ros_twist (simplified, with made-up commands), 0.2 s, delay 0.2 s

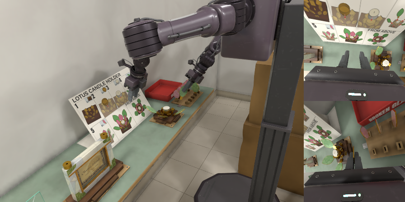R 382 -88 114, 46 41 -79, -17 -83 -54, 2. L 480 259 222, 35 0 -94, 0 -100 0, 30. Base. Camera -143 982 713, 51 -71 -48, -84 -54 -9

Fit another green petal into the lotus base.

right_twist: {linear: {x: 0.010, y: 0.065, z: -0.063}, angular: {x: 0.31, y: -0.04, z: -0.10}}
right_gripper: {position: 0.000}
left_twist: {linear: {x: 0.000, y: 0.002, z: -0.001}, angular: {x: 0.00, y: 0.00, z: 0.00}}
left_gripper: {position: 0.030}
cmd_vel: {linear: {x: 0.000, y: 0.000}, angular: {z: 0.00}}
